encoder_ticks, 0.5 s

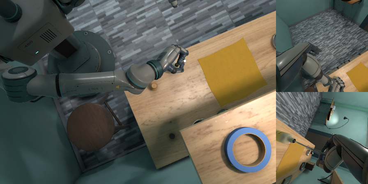R joints 128 -17 55 55 -161 32 35, 550 355 218, 66 57 -49, -64 77 3, 0, tips 18 33 104, 19 55 103, 7 34 79, -8 30 71, -18 31 64. L joints 170 -17 -44 60 108 156 -124, 381 361 478, 44 22 -87, 86 -37 34, 93, tips 15 10 122, 21 -103 119, 4 -105 123, -13 -106 119, -28 -102 98. Torso joints 648. Camera 563 115 1001, -5 5 -100, 65 76 0
3504,1849,2673,2678,213,2410,2444,0,18,33,104,19,55,103,7,34,79,-8,30,71,-18,31,64,3977,1852,1551,2729,3275,3826,641,93,15,10,122,21,-103,119,4,-105,123,-13,-106,119,-28,-102,98,648

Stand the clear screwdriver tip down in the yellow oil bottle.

3493,1854,2660,2765,345,2311,2300,0,18,35,103,19,52,102,7,34,80,-8,30,70,-17,31,65,3977,1852,1552,2730,3277,3825,643,93,15,10,122,21,-103,119,4,-105,123,-13,-106,119,-28,-102,98,648
